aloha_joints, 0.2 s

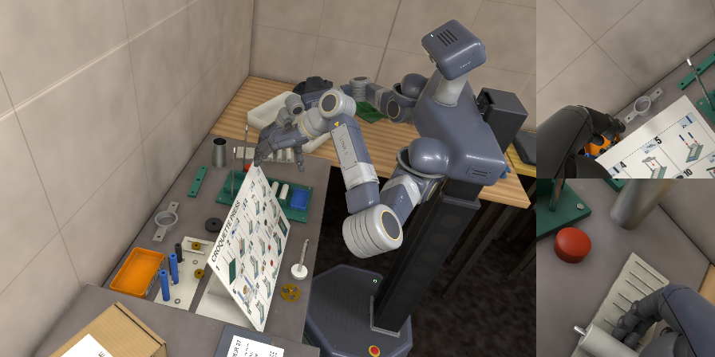R joints 55 75 -99 84 66 -55 22, 547 -260 828, -17 -3 -98, 96 21 -17, 21, tips 15 27 125, 24 63 126, 6 64 126, -10 41 66, -21 39 60. L joints 63 101 -53 112 85 -96 49, 437 229 1142, 0 0 -100, -100 0 0, 96, tips 15 12 123, 21 -106 124, 4 -106 125, -13 -107 122, -28 -104 102. Torso joints 552. Base. Camera 343 1035 1744, 12 -77 -63, -97 -23 10
[1.108, 1.757, -0.929, 1.959, 1.488, -1.679, 0.863, 1.00, 0.015, 0.012, 0.123, 0.021, -0.106, 0.124, 0.004, -0.106, 0.125, -0.013, -0.107, 0.122, -0.028, -0.104, 0.102, 0.967, 1.313, -1.719, 1.462, 1.157, -0.954, 0.390, 0.22, 0.015, 0.027, 0.125, 0.024, 0.063, 0.126, 0.006, 0.064, 0.126, -0.010, 0.041, 0.066, -0.021, 0.039, 0.060, 0.552, 0.000, 0.000, 0.000]

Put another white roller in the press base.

[1.108, 1.757, -0.929, 1.959, 1.488, -1.679, 0.863, 1.00, 0.015, 0.012, 0.123, 0.021, -0.106, 0.124, 0.004, -0.106, 0.125, -0.013, -0.107, 0.122, -0.028, -0.104, 0.102, 0.967, 1.313, -1.720, 1.462, 1.157, -0.953, 0.390, 0.04, 0.016, 0.043, 0.120, 0.023, 0.058, 0.124, 0.006, 0.057, 0.123, -0.010, 0.041, 0.063, -0.020, 0.039, 0.057, 0.552, 0.000, 0.000, 0.000]
